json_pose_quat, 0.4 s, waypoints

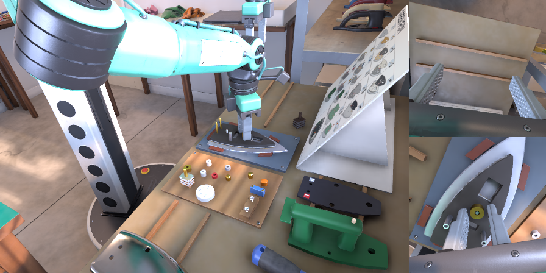R 490 -214 843, 0 0 -100, 35 -94 0, 26. L 515 44 987, -1 0 -100, 33 94 0, 91. Base. Camera 528 -794 1254, -20 79 -58, 98 17 -11
{"right": {"position": [0.490, -0.214, 0.843], "rotation": [0.000, -0.984, -0.177, 0.001], "gripper": 0.026}, "left": {"position": [0.515, 0.044, 0.987], "rotation": [0.005, -0.166, -0.986, -0.001], "gripper": 0.091}, "base": [0.000, 0.000, 0.000]}

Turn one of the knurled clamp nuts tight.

{"right": {"position": [0.492, -0.213, 0.843], "rotation": [-0.001, -0.982, 0.188, 0.000], "gripper": 0.010}, "left": {"position": [0.516, 0.043, 0.987]}}
